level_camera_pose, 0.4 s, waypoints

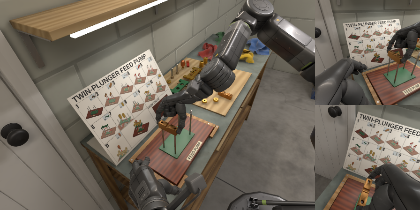R 2 446 407, -24 91 -33, -80 1 60, 44, tips 15 8 125, 15 87 126, 7 45 62, -10 42 56, -22 42 51. L -27 458 241, 29 79 54, 73 18 -66, 96, tips 15 12 123, 21 -106 124, 4 -106 125, -13 -107 122, -28 -104 102. Base. Camera 610, -5 65 75, 100 8 0
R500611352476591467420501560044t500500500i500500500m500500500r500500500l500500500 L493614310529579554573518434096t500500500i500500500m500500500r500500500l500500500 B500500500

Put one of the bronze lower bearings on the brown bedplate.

R501627352476591466420501560028t501517499i501484499m500499501l501500500
